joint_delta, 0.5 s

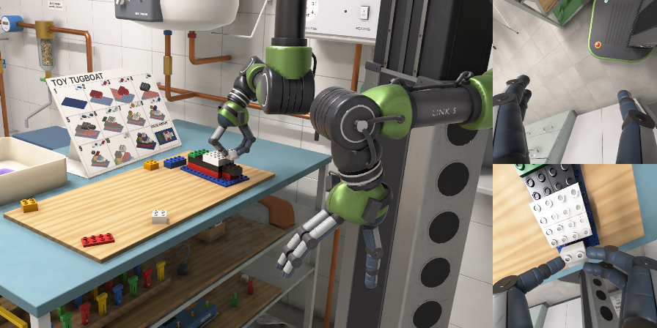R joints 97 -13 106 38 -108 73, 112 -488 88, 0 2 -100, -96 -29 -1, 24, tips 0 -21 130, 12 22 131, -12 18 130. L joints 1 -50 136 0 -109 -1, 148 222 140, 28 0 -96, -96 0 -28, 126, tips 0 75 145, 12 -74 147, -12 -74 147. Torso joints 724. Base. Camera 470 819 529, -28 -90 -32, -96 28 5

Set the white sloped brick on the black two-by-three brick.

R497504468496523486485t500502499i500495498m500500500 B500500500
